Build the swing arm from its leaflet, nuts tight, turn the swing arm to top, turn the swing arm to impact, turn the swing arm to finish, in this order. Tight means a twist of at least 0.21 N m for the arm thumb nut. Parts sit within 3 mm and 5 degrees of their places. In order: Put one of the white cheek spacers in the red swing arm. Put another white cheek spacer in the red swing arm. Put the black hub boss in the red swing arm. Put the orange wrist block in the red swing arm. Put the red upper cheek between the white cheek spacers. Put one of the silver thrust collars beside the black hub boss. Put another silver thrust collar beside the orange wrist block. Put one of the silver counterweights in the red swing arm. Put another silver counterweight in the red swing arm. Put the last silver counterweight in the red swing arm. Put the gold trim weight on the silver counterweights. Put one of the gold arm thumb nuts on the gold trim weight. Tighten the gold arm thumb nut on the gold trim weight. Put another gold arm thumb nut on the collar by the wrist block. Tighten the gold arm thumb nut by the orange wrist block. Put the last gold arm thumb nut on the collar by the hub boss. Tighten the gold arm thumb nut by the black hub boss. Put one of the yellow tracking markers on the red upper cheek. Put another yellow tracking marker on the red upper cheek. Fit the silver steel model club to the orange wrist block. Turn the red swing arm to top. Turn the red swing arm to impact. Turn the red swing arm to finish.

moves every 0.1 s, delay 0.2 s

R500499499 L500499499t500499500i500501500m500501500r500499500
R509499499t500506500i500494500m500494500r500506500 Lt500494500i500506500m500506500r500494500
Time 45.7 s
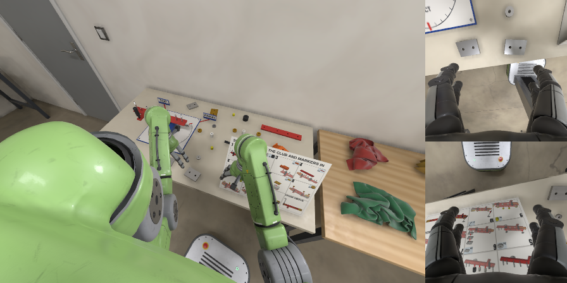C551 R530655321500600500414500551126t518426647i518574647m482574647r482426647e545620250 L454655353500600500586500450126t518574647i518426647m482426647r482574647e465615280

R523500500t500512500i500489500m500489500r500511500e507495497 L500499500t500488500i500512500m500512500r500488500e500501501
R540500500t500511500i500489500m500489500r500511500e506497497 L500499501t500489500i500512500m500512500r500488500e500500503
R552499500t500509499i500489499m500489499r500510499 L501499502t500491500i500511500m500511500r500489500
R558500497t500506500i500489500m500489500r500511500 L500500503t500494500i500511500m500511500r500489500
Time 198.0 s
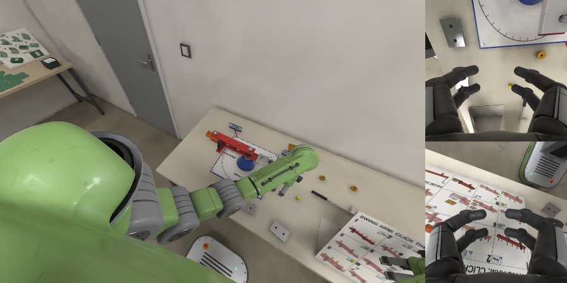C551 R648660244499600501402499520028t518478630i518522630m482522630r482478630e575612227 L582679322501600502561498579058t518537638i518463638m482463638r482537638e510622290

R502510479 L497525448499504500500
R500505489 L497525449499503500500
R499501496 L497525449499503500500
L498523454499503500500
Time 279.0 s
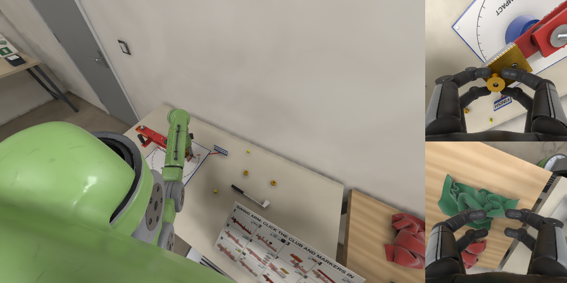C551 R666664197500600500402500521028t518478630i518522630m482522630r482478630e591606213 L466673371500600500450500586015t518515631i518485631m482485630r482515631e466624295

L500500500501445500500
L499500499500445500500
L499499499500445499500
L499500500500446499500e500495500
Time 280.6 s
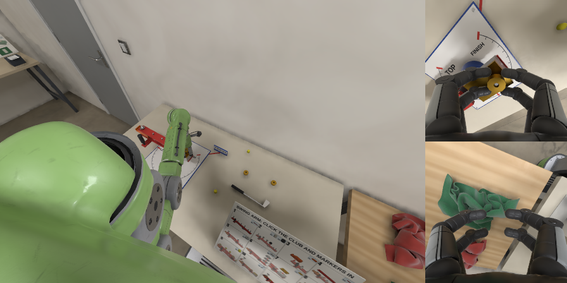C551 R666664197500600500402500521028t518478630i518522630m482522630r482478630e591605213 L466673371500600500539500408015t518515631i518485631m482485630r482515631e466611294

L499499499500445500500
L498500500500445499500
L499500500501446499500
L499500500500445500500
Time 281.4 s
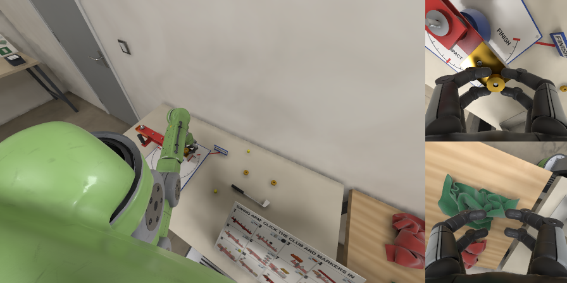C551 R666663197500600500402500521028t518478630i518522630m482522630r482478630e591605213 L466672371500600500593500536015t518515631i518485631m482485630r482515631e466605294

hold
Lt500498500i500503500m500503500r500497500
Lt500496500i500505500m500505500r500495500
Li500505500r500495500
Lt500496500i500505500m500505500r500495500
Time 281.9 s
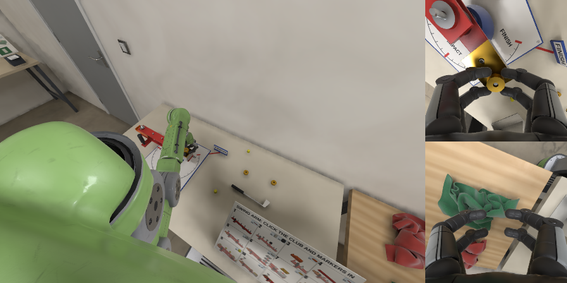C551 R666663197500600500402500521028t518478630i518522630m482522630r482478630e591605213 L466672371500600500593500538012t518514631i518486631m482486630r482514631e466605294

Lt500496500i500506500m500505500r500500499
Li500506499m500499500r500501499
L499500500500501500500t500501500i500504499m500501500r500499500
Re500499500 L499500500500508500500t500498498i500505496m500506497r500492497e500506500
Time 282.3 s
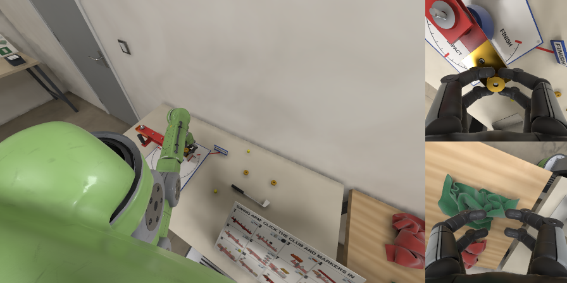C551 R666663197500600500402500521028t518478630i518522630m482522630r482478630e591605213 L466672371500600500593500538003t518509631i518491632m482491631r482511631e466605294

L499499499500517500500t500495496i500508494m500511494r500488494
L499499499500532500500t500493496i500511493m500512493r500487493
L499499500500546500500m500509495r500491495
L499498500500553500500t500494497i500511494m500510495r500490495
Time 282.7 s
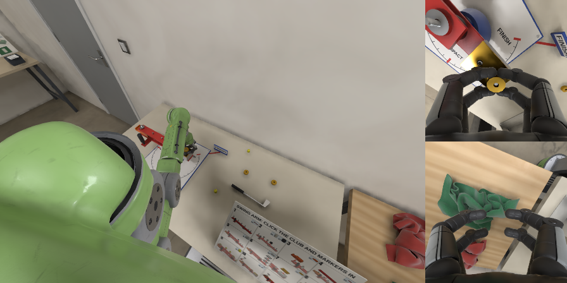C551 R666663197500600500402500521028t518478630i518522630m482522630r482478630e591604213 L466672371499600500599501514000t518508629i518494630m482494629r482506629e466606294

L499498500500554500500t500493496i500511493m500511493r500489494
L499499500500554500500t500492495i500513492m500513492r500487492
L499499500500554499500
L499499500500555499500
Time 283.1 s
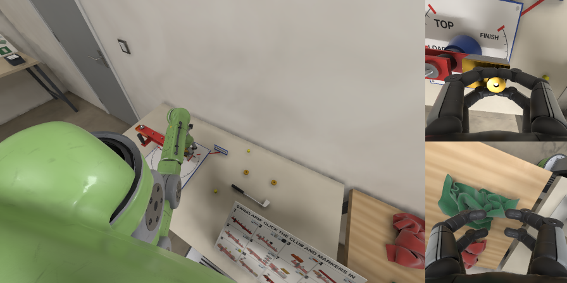C551 R666663196500600500402500521028t518478630i518522630m482522630r482478630e591604213 L466672371499600500582501442000t518507629i518495629m482494630r482506629e466609294

L499498500500555500500t500492495m500513492
L499498499500554500500
L499499499500554500500
L499499500500554500500
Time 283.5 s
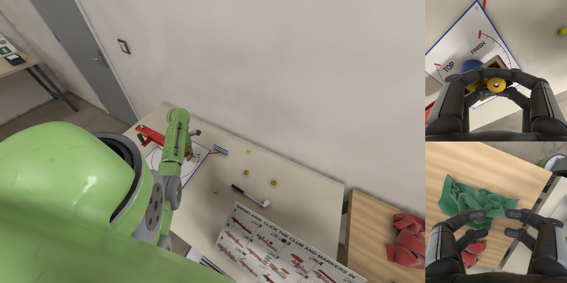C551 R666663196500600500402500521028t518478630i518522630m482522630r482478630e591604212 L466672371500600500518500402000t518506629i518496629m482495630r482506629e466612294

L499499499500554500500
L499499499499554500500
L499499500499552500500
L499499500500541500500
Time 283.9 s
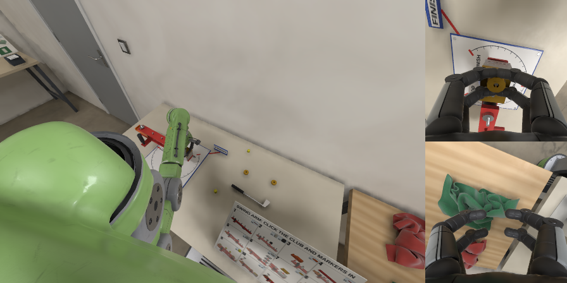C551 R666663196500600500402500521028t518478630i518522630m482522630r482478630e591604213 L466672371500600500444500417000t518506629i518496629m482495630r482506629e466615294

L499498500500527500500
L499499500500519500500
L499499500500518500500
L499498500500518500500
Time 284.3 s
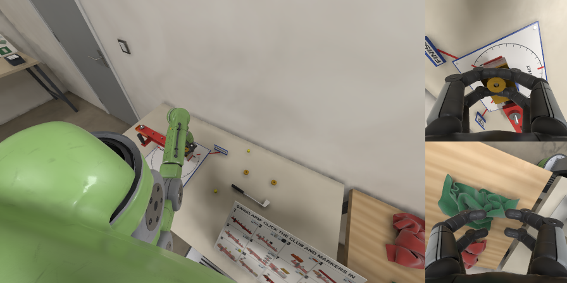C551 R666663197500600500402500521028t518478630i518522630m482522630r482478630e591604213 L466672371500600500413500450000t518506629i518496629m482495630r482506629e466616295

L499499500500518500500
L499499500500518500500
L499499500500518500500
L499499500500518500500
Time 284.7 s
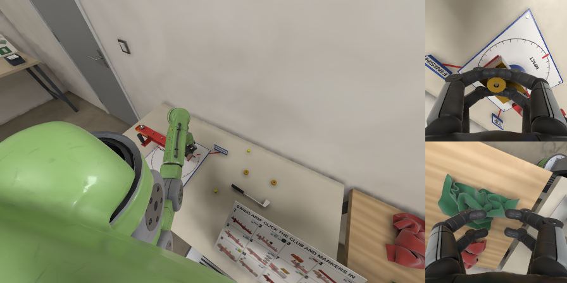C551 R666663197500600500402500521028t518478630i518522630m482522630r482478630e591604213 L467672371500600500403500474000t518506629i518496629m482495630r482506629e466617295

L499499500500518500500
L499499500500517500500
L499499500500517500500
L499499500500518500500
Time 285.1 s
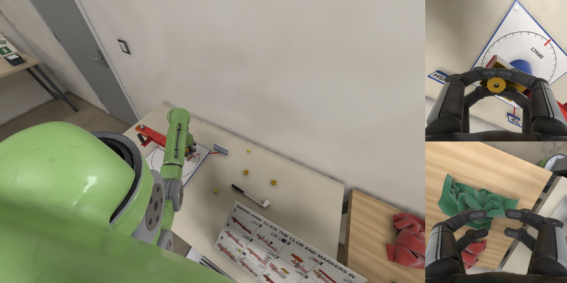C551 R666663197500600500402500521028t518478630i518522630m482522630r482478630e591604213 L466672371499600500400499500000t518506629i518496629m482495630r482506629e466618295

L499499500500518500500
L499499500500518500500
L499499500500518500500
L499499500500518500500
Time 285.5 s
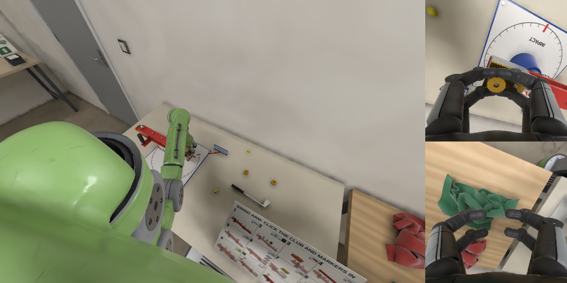C551 R666663197500600500402500521028t518478630i518522630m482522630r482478630e591604213 L466672371499600500402499522000t518506629i518496629m482495630r482506629e466619295

L499499500500520500500
L499499500500532500500
L499499500499545500500
L499499500499553500500
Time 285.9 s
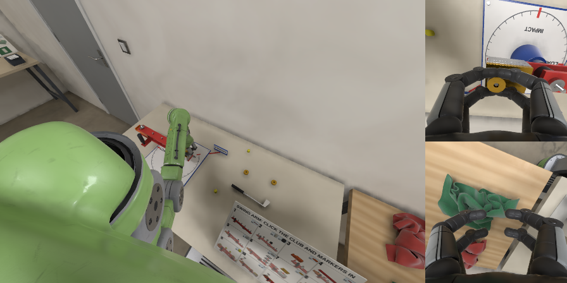C551 R666663197500600500402500521028t518478630i518522630m482522630r482478630e591604213 L466672371499600500417499555000t518506629i518496629m482495630r482506629e466621295

L499499500500554500500
L499499500500554500500
L499499500500554500500
L499499500500555500500
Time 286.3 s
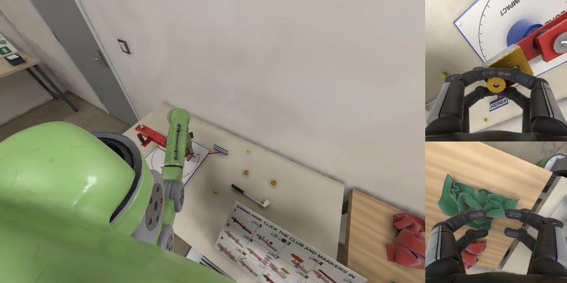C551 R666663197500600500402500521028t518478630i518522630m482522630r482478630e591604213 L466672371499600500468500595000t518506629i518496629m482495630r482506629e466623295

L499499500500551500500
L499499500500533500500
L499499500500513500500
hold
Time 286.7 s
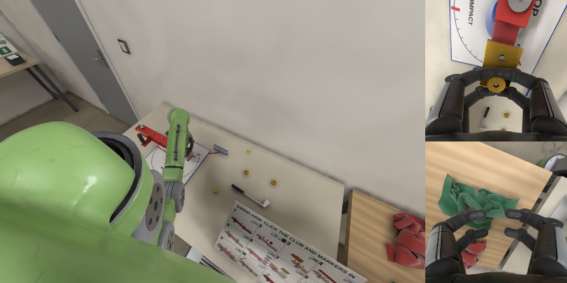C551 R666663197500600500402500521028t518478630i518522630m482522630r482478630e591604213 L466672371500600500542500591000t518506629i518496629m482495630r482506629e466626296

hold
Li500513492r500487492
Lt500496497i500508495m500508495r500492495
Lt500503500i500497499m500498499r500502499
Lt500509501i500490501m500491501r500509501
Lt500509502i500490501m500490501r500510502
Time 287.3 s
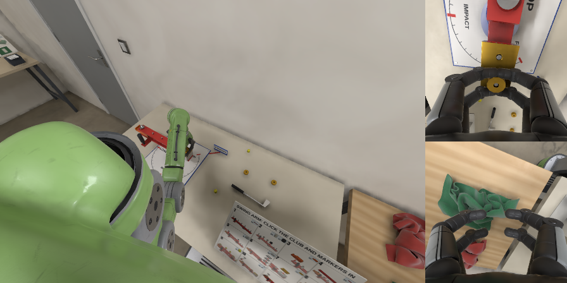C551 R666663197500600500402500521028t518478630i518522630m482522630r482478630e591604213 L466672371500600500544500590000t518506629i518496629m482495630r482506629e466626296

Lt500508501i500490501m500491501r500509502
Lt500503500i500493501m500493501r500504501
Lt500500499i500498500m500498500r500501500
L499500499500499500500t500499500i500501500m500501500r500499500
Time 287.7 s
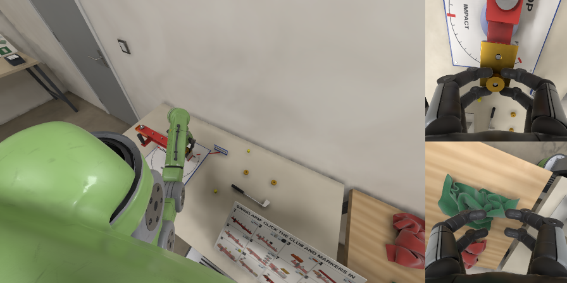C551 R666663197500600500402500521028t518478630i518522630m482522630r482478630e591604213 L466672371499600500544500590016t518516631i518484631m482485631r482516631e466626296

L499500499500492500500
L499500499500483500500i500502500
L499500499500467500500
L499500499500454500500
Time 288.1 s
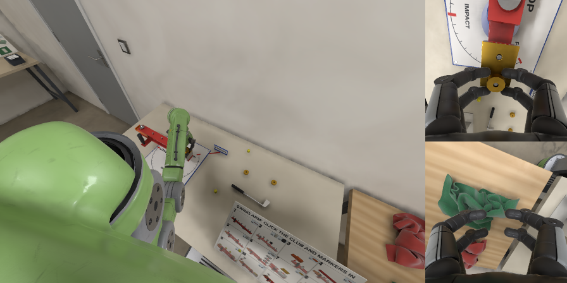C551 R666663197500600500402500521028t518478630i518522630m482522630r482478630e591604213 L466672371499600500540500592016t518516631i518484631m482484631r482515631e466626296

L499499500500447499500
L499499500500446499500
L499499500500445500500
L499500499500446500500
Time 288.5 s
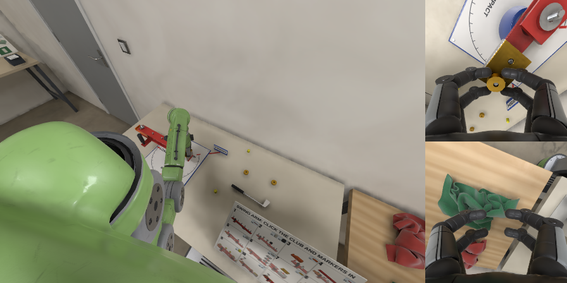C551 R666663197500600500402500521028t518478630i518522630m482522630r482478630e591604213 L466672371500600500474500597015t518515631i518485631m482485631r482515631e466622295

L499500499500446500500
L499500500501445500500
L499500500500445500500
L499500499500446500500
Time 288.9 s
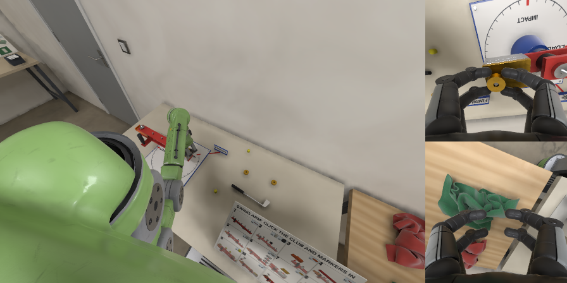C551 R666663197500600500402500521028t518478630i518522630m482522630r482478630e591604213 L466672371500600500414500551015t518515631i518485631m482485631r482515631e466619295

L499499499500446500500
L499499499501446500500
L499499500501445499500e500496499
L498500500500445499500
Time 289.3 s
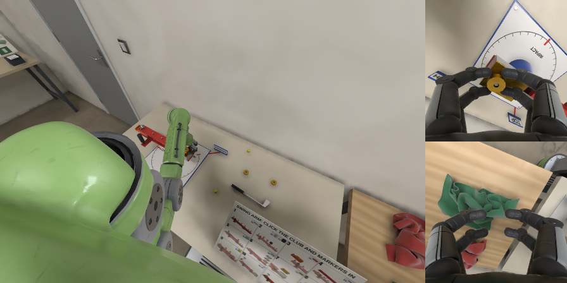C551 R666663197500600500402500521028t518478630i518522630m482522630r482478630e591604213 L467672371499600500403499475015t518515631i518485631m482485631r482515631e466615294

L498500500500445500500
L499500500500446500500
L500500499501446500500
Re500499500 L499499499501446500500e500499499
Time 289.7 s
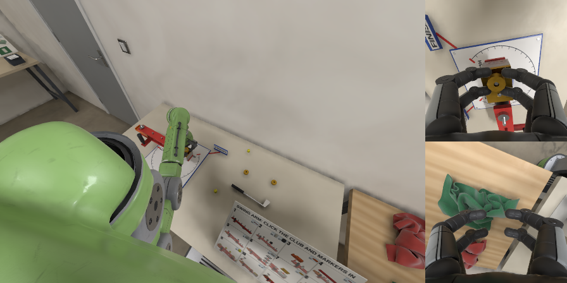C551 R666662197500600500402500521028t518478630i518522630m482522630r482478630e591604213 L466672371499600500449499414015t518515631i518485631m482485631r482515631e466612294

L499500499500446500500
L499500500500445499500
L499499500501445499500
L498499499501446500500
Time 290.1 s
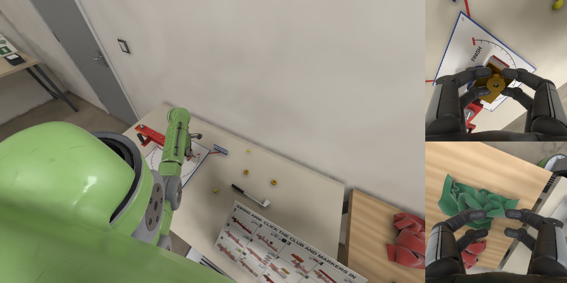C551 R666662197500600500402500521028t518478630i518522630m482522630r482478630e591603213 L466671371499600500523500403015t518515631i518485631m482485631r482515631e466610294

L498499499500446500500
L499500499500445500500
L499500500500445500500
L499500500500445500500
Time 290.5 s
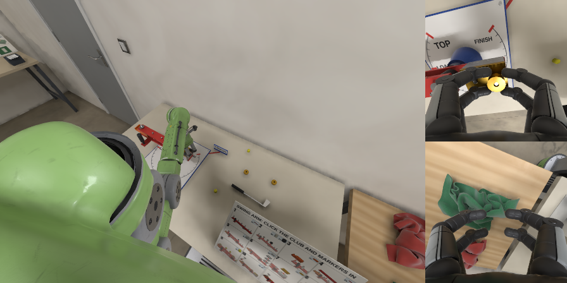C551 R666662197500600500402500521028t518478630i518522630m482522630r482478630e591603213 L466671371500600500579500439015t518515631i518485631m482485631r482515631e466607294

L499499500501446500500
L499500499501449500500
L499500499500467500500
hold
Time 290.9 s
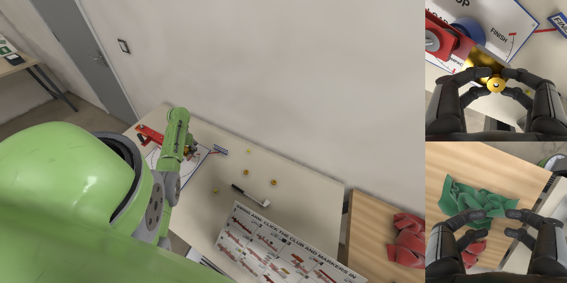C551 R666662197500600500402500521028t518478630i518522630m482522630r482478630e591603213 L466671371499600500598501521015t518515631i518485631m482485631r482515631e466604294

L499499500500498500500
hold
hold
Lt500497500i500503500m500503500r500497500
Lt500495500i500505500m500505500r500495500
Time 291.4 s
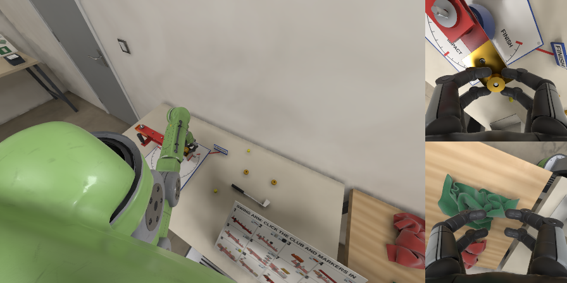C551 R666662197500600500402500521028t518478630i518522630m482522630r482478630e591603213 L466671371499600500591501540014t518515631i518485631m482485631r482515631e466604294

Li500505500m500505500r500495500
Lt500496500i500505500m500505500r500495500
Lt500496500i500505500m500505500r500494500
Lt500496500i500506500m500505500
L499500500500501500500t500496499m500506499r500494499
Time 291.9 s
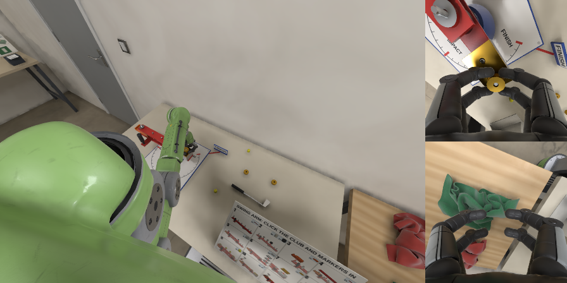C551 R666662197500600500402500521028t518478630i518522630m482522630r482478630e591603213 L466671371499600500592501540005t518511631i518490631m482489631r482511631e466604294

L499500500500508500500t500498499i500502499m500503499r500498498
L499500499500517499500t500496497i500507495m500508495r500492495
L499500499500532499500t500493495i500512492m500512492r500487492
L499500500500546500500
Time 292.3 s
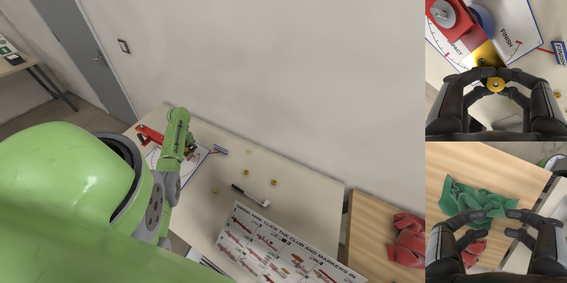C551 R666662197500600500402500521028t518478630i518522630m482522630r482478630e591603213 L466671371499600500594501533000t518508631i518492632m482492632r482508632e466605295

L499499500500553500500t500493496i500512493m500512493r500488493
L499499500500555500500t500493495i500513492m500513492r500487492
L499499500500555500500t500492495i500514491m500514491r500486491
L499499500500555500500
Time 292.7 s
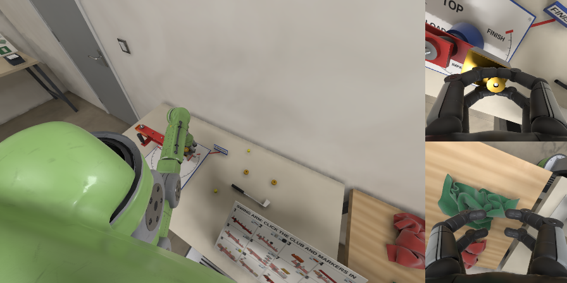C551 R666662197500600500402500521028t518478630i518522630m482522630r482478630e591603213 L466671371500600500595500470000t518506630i518495630m482494630r482506630e466607294

L499499500500555500500
L499499500500555500500r500485491
L499499500499555500500
L499499500499555500500
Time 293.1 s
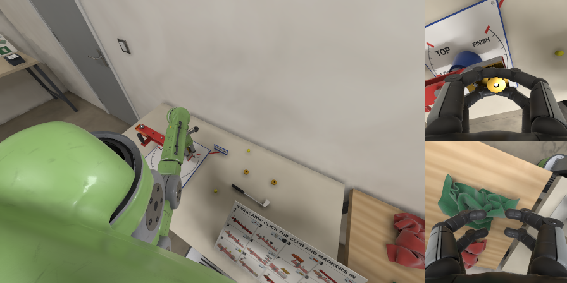C551 R666662197500600500402500521028t518478630i518522630m482522630r482478630e591603213 L466671371499600500555500417000t518506630i518495630m482494630r482506630e466609294

L499499500500555500500
L499499500500554500500
L499499500499554500500
L499499500499555500500
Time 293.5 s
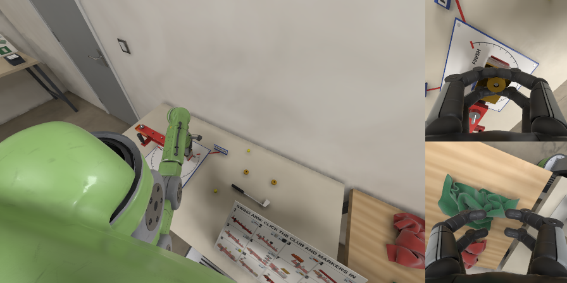C551 R666662197500600500402500521028t518478630i518522630m482522630r482478630e591603213 L466671371499600500471500404000t518506630i518495630m482494630r482506631e466613294

L499499500500555500500
L499499500500555500500
L499499500500555500500
L499499500499552500500
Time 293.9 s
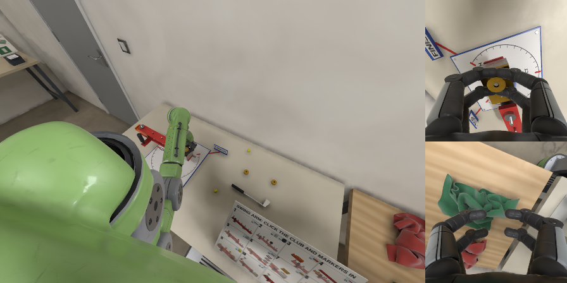C551 R666662197500600500402500521028t518478630i518522630m482522630r482478630e591603213 L466671371499600500417499444000t518506630i518495630m482494630r482506631e466615294

L499499500499540500500
L499499500500527500500
L499499500500520500500
L499499500500518500500
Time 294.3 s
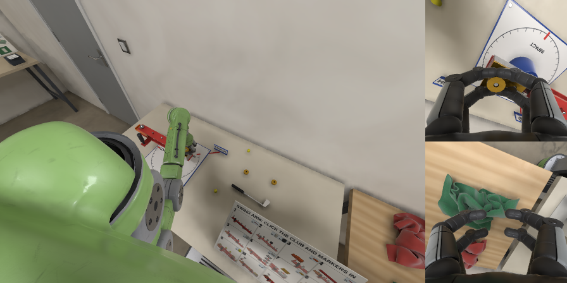C551 R666662197500600500402500521028t518478630i518522630m482522630r482478630e591603213 L466671371499600500401499515000t518506630i518495630m482494630r482506631e466618295

L499499500500518500500
L499499500500520500500
L499499500500532500500
L499499500499545500500
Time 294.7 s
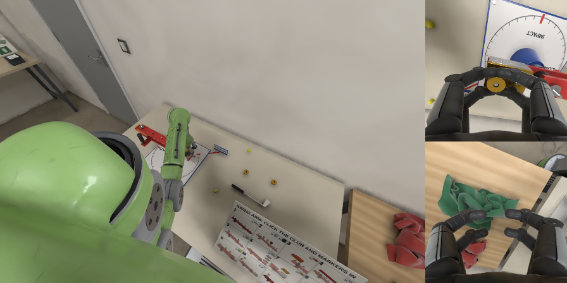C551 R666662197500600500402500521028t518478630i518522630m482522630r482478630e591603213 L466671371499600500407499537000t518506630i518495630m482494630r482506631e466619295

L499500500499553500500
L499500500500555500500
L499499500500555500500
L499499500500552500500
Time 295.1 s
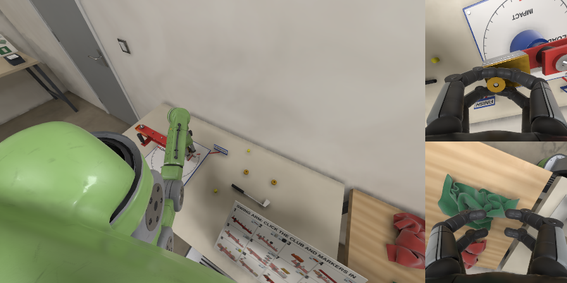C551 R666662197500600500402500521028t518478630i518522630m482522630r482478630e591603213 L466671371499600500443500582000t518506630i518495630m482494630r482505631e466621295

L499500500499540500500
L499499499500527500500
L499499499500520500500
L499500500500518500500
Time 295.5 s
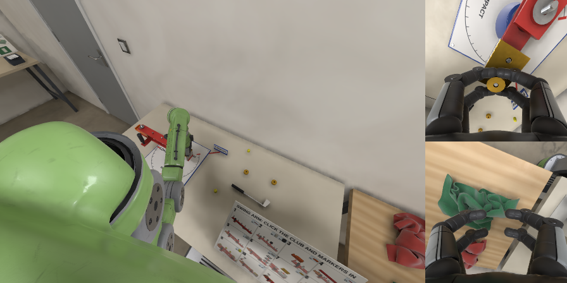C551 R666662197500600500402500521028t518478630i518522630m482522630r482478630e591603213 L466671371499600500513500599000t518506630i518495630m482494630r482505631e466624296

L499499500500518500500
L499499499500517500500
L499500500500511500500
hold
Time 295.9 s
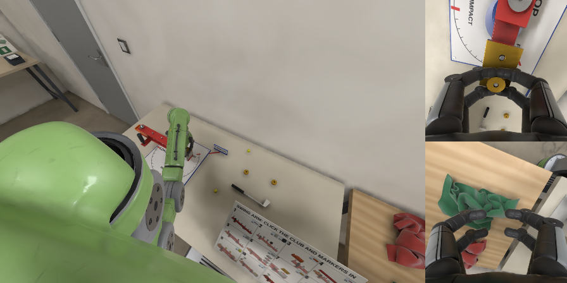C551 R666662197500600500402500521028t518478630i518522630m482522630r482478630e591603213 L466671371500600500539500592000t518506630i518495630m482494630r482505631e466625296

hold
hold
Lt500496496i500509493m500509493r500491493
Lt500503499i500499498m500499498r500501498
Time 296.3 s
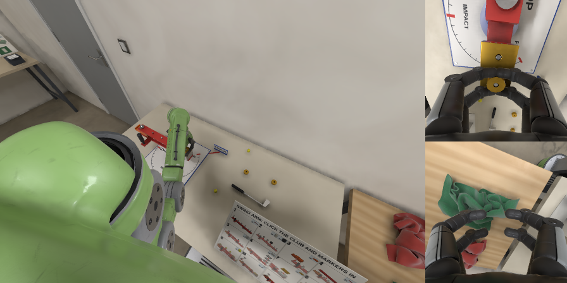C551 R666662197500600500402500521028t518478630i518522630m482522630r482478630e591603213 L466672371500600500545500589000t518506630i518495630m482494630r482505631e466625296

Lt500509501i500491500m500492500r500509500
Lt500509502i500490501m500491501r500510501
L499499499t500508501i500490501m500491501r500510501
Lt500503500i500493501m500493501r500505501
Lt500500499i500498500m500498500r500501500
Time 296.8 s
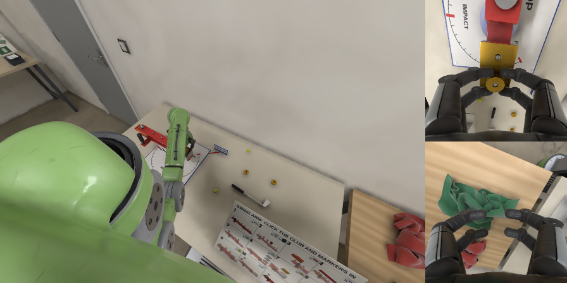C551 R666662197500600500402500521028t518478630i518522630m482522630r482478630e591603213 L466671371500600500545500589014t518515631i518485631m482486631r482514631e466625296

L499500499500499500500t500499500i500501500m500501500r500499500
L499500500500492500500i500502500
L499500500500483500500i500502500
L499499500500467500500m500501500
